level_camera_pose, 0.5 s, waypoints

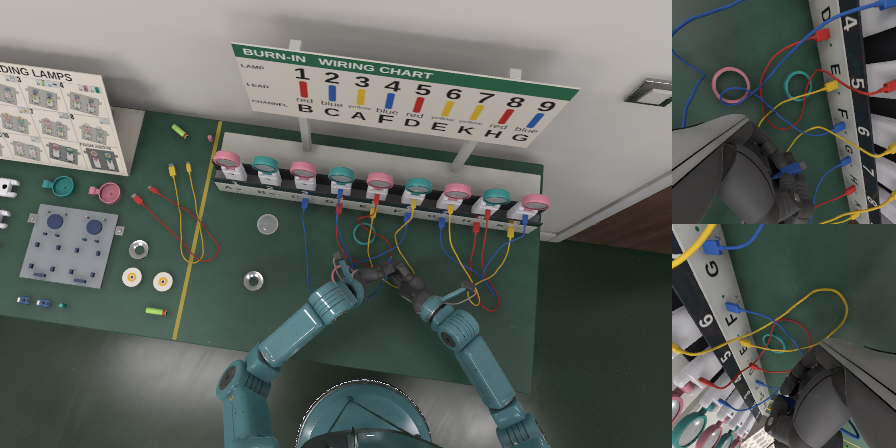R 130 1226 220, -66 -27 70, -23 96 16, 1, tips 19 34 107, 18 57 108, 7 43 68. L 141 1231 206, 91 19 36, 25 -96 -13, 0, tips 18 -35 106, 19 -57 108, 7 -44 68. Base. Camera 1357, 1 97 24, 100 -1 0
R533807305434473570477596516001t500500500i500500500m500500500 L535808302591519536525404487000t500500500i500500500m500500500 B500500500

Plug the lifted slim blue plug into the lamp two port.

R533807305434473570477596516006t500497500i500503500 Lt501493497i502507496m500499495
